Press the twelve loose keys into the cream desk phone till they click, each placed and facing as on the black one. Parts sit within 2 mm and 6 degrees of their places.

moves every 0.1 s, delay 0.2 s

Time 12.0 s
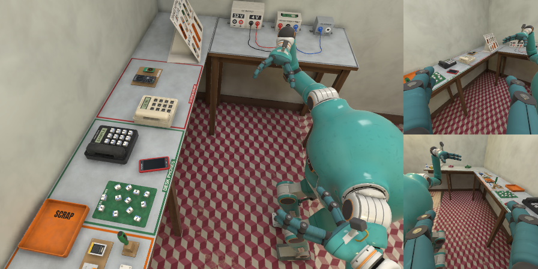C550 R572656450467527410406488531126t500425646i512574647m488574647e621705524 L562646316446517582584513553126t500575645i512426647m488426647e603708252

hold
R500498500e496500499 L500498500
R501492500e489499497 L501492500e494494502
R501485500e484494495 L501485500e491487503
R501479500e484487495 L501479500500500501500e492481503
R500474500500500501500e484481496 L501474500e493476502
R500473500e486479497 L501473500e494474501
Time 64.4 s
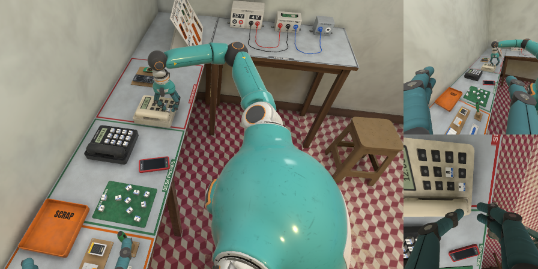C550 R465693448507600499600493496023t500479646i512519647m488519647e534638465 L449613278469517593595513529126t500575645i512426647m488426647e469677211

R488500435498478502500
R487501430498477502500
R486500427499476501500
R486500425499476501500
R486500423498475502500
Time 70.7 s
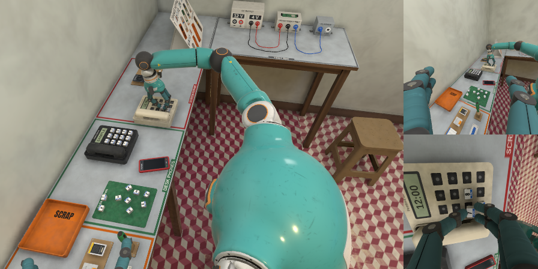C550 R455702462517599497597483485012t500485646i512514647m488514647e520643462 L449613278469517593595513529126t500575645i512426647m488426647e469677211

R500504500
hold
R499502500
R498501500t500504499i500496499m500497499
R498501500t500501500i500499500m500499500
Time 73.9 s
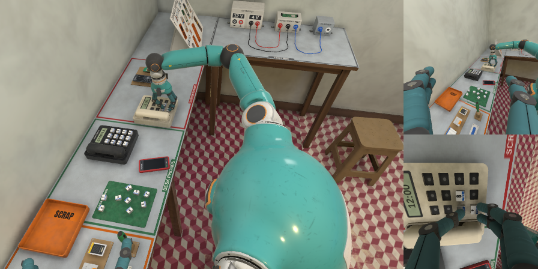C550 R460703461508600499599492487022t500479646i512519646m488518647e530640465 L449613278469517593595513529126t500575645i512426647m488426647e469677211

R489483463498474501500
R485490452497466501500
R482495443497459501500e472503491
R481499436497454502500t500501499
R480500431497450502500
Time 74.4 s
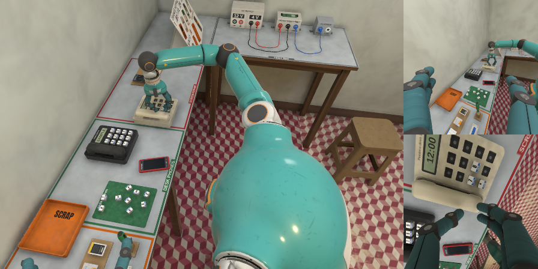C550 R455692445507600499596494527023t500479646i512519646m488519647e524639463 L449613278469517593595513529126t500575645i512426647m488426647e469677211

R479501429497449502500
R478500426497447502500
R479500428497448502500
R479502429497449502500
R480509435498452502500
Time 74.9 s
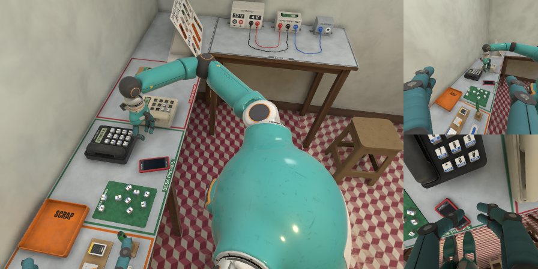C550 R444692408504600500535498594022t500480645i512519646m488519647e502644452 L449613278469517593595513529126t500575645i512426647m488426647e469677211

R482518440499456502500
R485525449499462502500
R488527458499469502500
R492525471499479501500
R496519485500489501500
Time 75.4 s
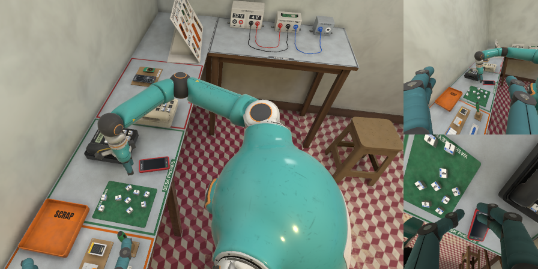C550 R434699374501600500451500587022t500480645i512519646m488519647e481650431 L449613278469517593595513529126t500575645i512426647m488426647e469677211

R498512494500495501500
hold
R500501500
hold
hold
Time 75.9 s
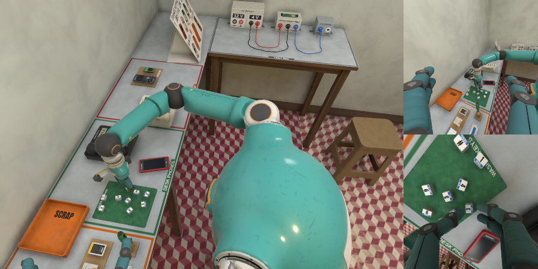C550 R432707365500600500433500575022t500480645i512519646m488519647e477654424 L449613278469517593595513529126t500575645i512426647m488426647e469677211

hold
R502504499
R503508498500500499500
R502510499
R500509500
R500506500
R500503500t500503500i500496500m500496500
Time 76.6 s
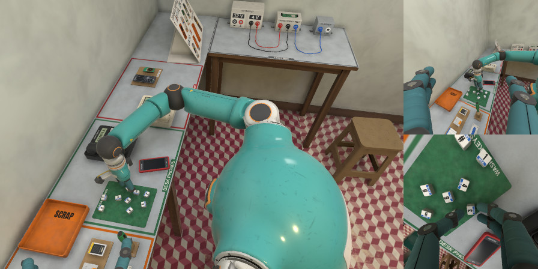C550 R432710365500600500434500575022t500480645i512519646m488519647e477656424 L449613278469517593595513529126t500575645i512426647m488426647e469677211

Rt500504500m500495500
Rt500504500i500496500m500495500
Rt500504500i500495500m500495500
Rt500504500m500495500
Rt500500501i500499500m500499500
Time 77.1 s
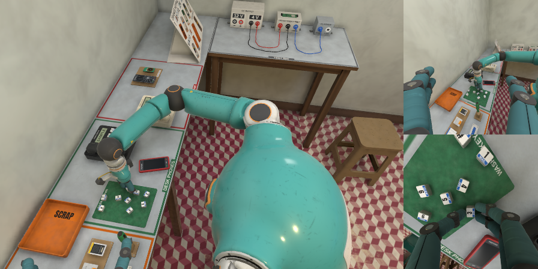C550 R432712365501600500434500575015t500483645i512515646m488515647e478657424 L449613278469517593595513529126t500575645i512426647m488426647e469677211

Rt500503499i500498499m500497499
Rt500505498m500497498
R501498502500502500500t500506498i500496499m500495499
R502485513500508500500m500496499
R503470525500516501500
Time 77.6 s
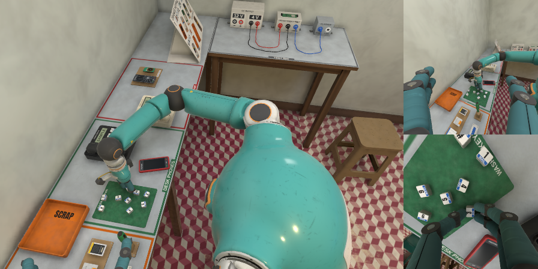C550 R432712365500600500434500575012t500484646i512514647m488513647e478656424 L449613278469517593595513529126t500575645i512426647m488426647e469677211

R504465538500524501500
R505470548500530500500e521480533
R506477558500535499500
R507483565500539499500
R508491569500543500500
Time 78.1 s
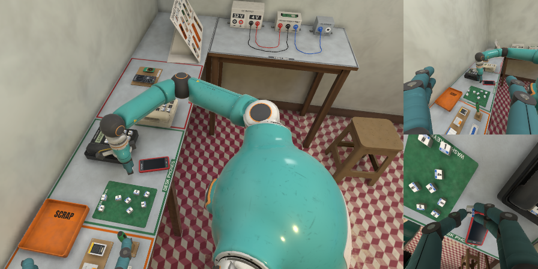C550 R434699380499600500463500593012t500485646i512514647m488513647e484649436 L449613278469517593595513529126t500575645i512426647m488426647e469677211

R509498572501545499500
R509499576501547499500
R509500577501548500500
R509500576501547500500
R508500575501546500500
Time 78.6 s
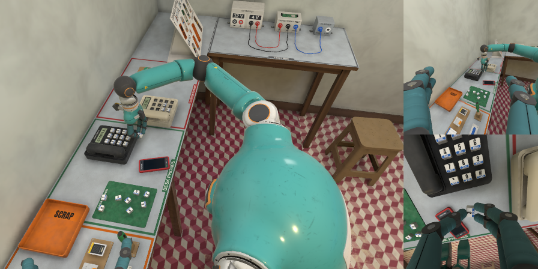C550 R439694419500600500543500590012t500485646i512514647m488513647e504644454 L449613278469517593595513529126t500575645i512426647m488426647e469677211

R508500571501544500500
R508501566501541500500
R507501559501537500500
R506503551501532500500
R505509541501526500500
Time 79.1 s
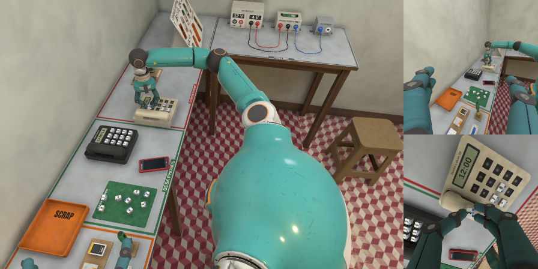C550 R443694459500600500596500526012t500485646i512514647m488513647e518642461 L449613278469517593595513529126t500575645i512426647m488426647e469677211

R504515531501519500500
R502516517501510500500
R500513505
R499508500
R500503499500500500500
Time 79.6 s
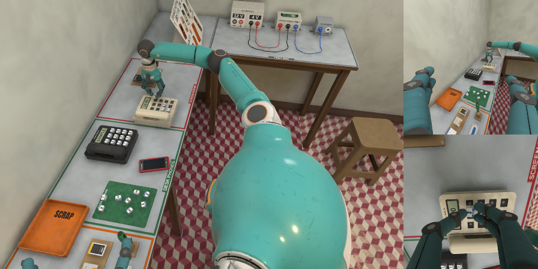C550 R445699479500600500599500483012t500485646i512514647m488513647e518644461 L449613278469517593595513529126t500575645i512426647m488426647e469677211

hold
hold
R500500500
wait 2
R500503501500496501500
R500505502500493501500
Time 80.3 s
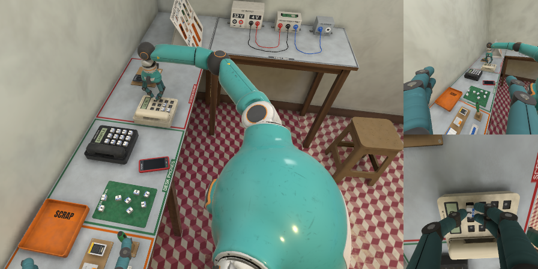C550 R445701479500600500599500483012t500485646i512514647m488513647e518645461 L449613278469517593595513529126t500575645i512426647m488426647e469677211

R500506502
R499506500
R500505500
R500504500t500504499i500497499m500497499
Rt500501500i500499500m500499500
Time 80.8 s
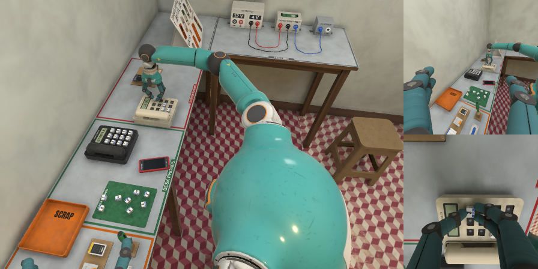C550 R445704479499600500599501489012t500485646i512514647m488513647e518646461 L449613278469517593595513529126t500575645i512426647m488426647e469677211

Rt500499500i500501500m500501500
Rt500498500i500502500m500502500
Rt500497500i500504500m500504500
Rt500497500
Rm500504500
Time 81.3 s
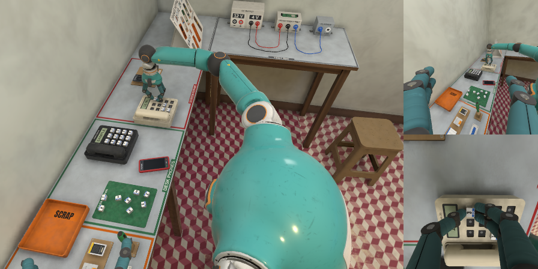C550 R445705479499600500599501489015t500483646i512515647m488514647e518646461 L449613278469517593595513529126t500575645i512426647m488426647e469677211

Rt500500499m500502499
hold
R500497500
R501494500
R504493499499499498500
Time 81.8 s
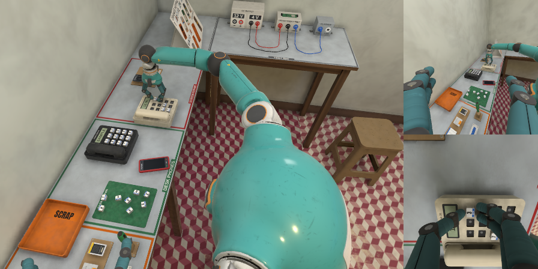C550 R445705479499600500599501489020t500481645i512518647m488518647e518646461 L449613278469517593595513529126t500575645i512426647m488426647e469677211

R507494498499499495500
R508497498500500494500
R508499499500500494500
R505503499500500496500
R502506500
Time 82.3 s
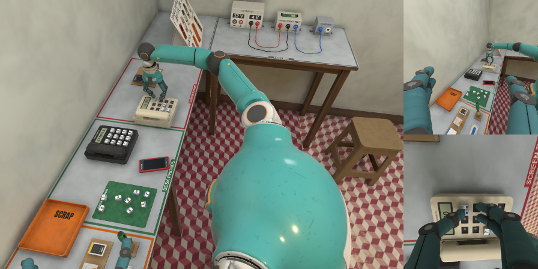C550 R448702479506600500599494490020t500481645i512518647m488518646e518645461 L449613278469517593595513529126t500575645i512426647m488426647e469677211

R500508500
R501509500t500499501
R501509500
hold
Rt500497502
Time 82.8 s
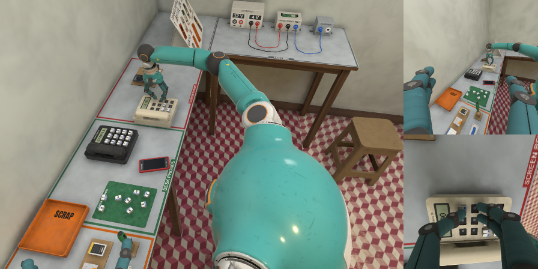C550 R449703478507600500599493490018t500483644i512518647m488518646e517646461 L449613278469517593595513529126t500575645i512426647m488426647e469677211

Rt500496502
R502507500t500494502i500501499m500501500
R502501500e497496500
R502494498t500493503
R500486488499499499500t500494503
R499480475499498500500t500499500
R499482462500497501500t500502499
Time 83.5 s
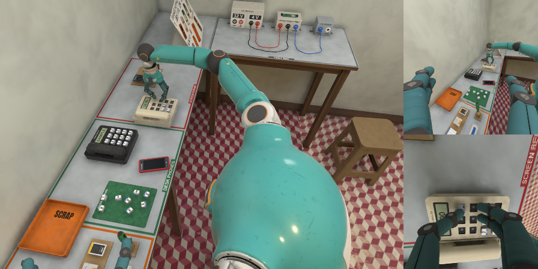C550 R449702478508600499599492490024t500478646i512519646m488519646e518644461 L449613278469517593595513529126t500575645i512426647m488426647e469677211

R500486453500497501500t500503498
R500493445500496501500t500502499
R499498439499495501500
R499500432499495501500
R499500426499494501500
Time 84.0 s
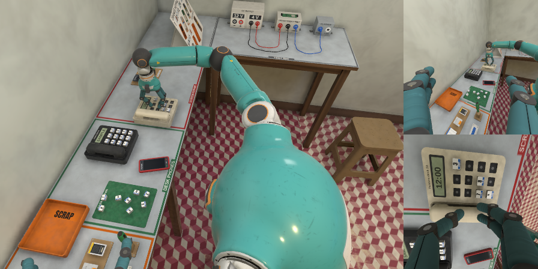C550 R449694453506600500600494496023t500479645i512519646m488519647e520641462 L449613278469517593595513529126t500575645i512426647m488426647e469677211

R499500424499494501500
R499500422499494501500
R499500421499494501500e463504479
R499500422499494501500
R499500423499494501500
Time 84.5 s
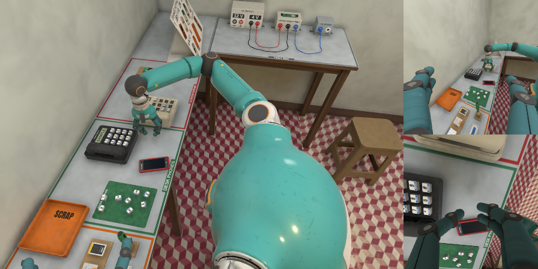C550 R449694412504600500600496507023t500479645i512519646m488519647e509644457 L449613278469517593595513529126t500575645i512426647m488426647e469677211

R499501425499494501500
R499500430499495502500
R500501435500495502500
R500506442500495501500
R500512449499496501500
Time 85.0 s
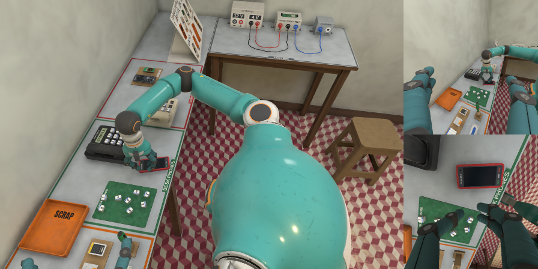C550 R449694372501600500598499518023t500479645i512519646m488519647e486646439 L449613278469517593595513529126t500575645i512426647m488426647e469677211

R500519460499497501500
R500524469
R500523483500499500500
R500519495
R500511500
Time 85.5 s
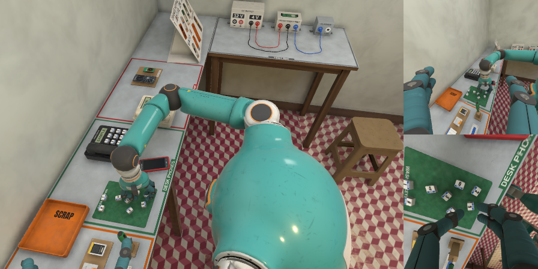C550 R449703349500600500597500524023t500479645i512519646m488519647e474651420 L449613278469517593595513529126t500575645i512426647m488426647e469677211

R500504501
hold
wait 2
R501504500
R501508500
R501510500
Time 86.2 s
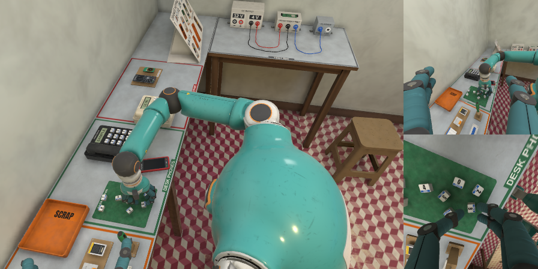C550 R449707348500600500597500524023t500479645i512519646m488519647e474654419 L449613278469517593595513529126t500575645i512426647m488426647e469677211

R500509500
R500507500
Rt500504500i500497500m500496500
R500501500t500505500i500496500m500495500
Rt500505500i500496500
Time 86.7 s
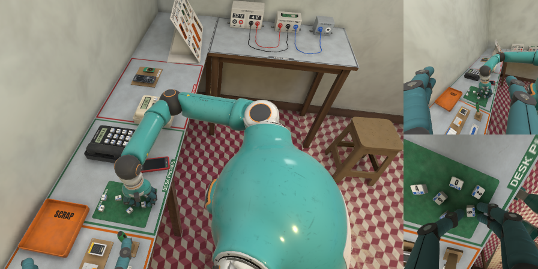C550 R449712348500600500597500524023t500479645i512519646m488519647e475657419 L449613278469517593595513529126t500575645i512426647m488426647e469677211

Rt500505500i500496500m500495500
Rt500505500i500496500m500495500
Rt500501500i500501500m500499500
Rt500503498i500498499m500497498
Rt500504498i500497499
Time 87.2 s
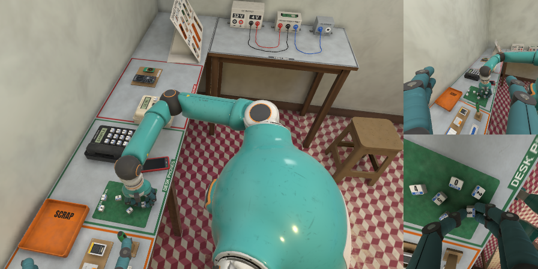C550 R449712348500600500597500524012t500485646i512515647m488514647e475657419 L449613278469517593595513529126t500575645i512426647m488426647e469677211

R500498501t500505498i500496499m500496499
R500484505m500496499
R500470512500501501500
R500466524500502501500
R501470536500503501500
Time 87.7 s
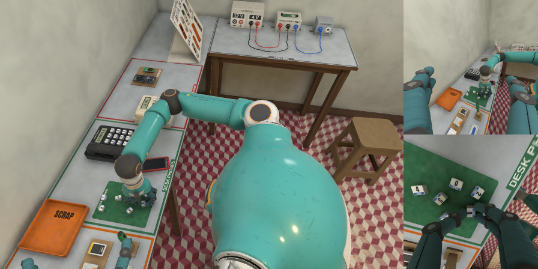C550 R449709349500600500597500524012t500485645i512514646m488514647e475656420 L449613278469517593595513529126t500575645i512426647m488426647e469677211

R501476546500504502500
R502483555500505502500
R502492562501506502500
R502497568501507502500e543491544
R502500573500507502500e549490542
